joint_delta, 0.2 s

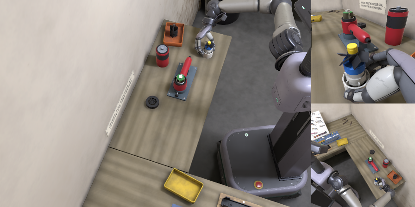R joints 126 116 42 93 -44 -72 -32, 316 -354 28, -22 74 -63, 96 28 0, 42, tips 13 10 105, 18 64 105, 4 64 105, -10 60 102. Torso joints 712. Camera 627 664 1480, -3 -47 -88, -99 11 -3

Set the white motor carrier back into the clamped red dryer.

R499501501501500500501484t501523496i500488498m500494498r500498500
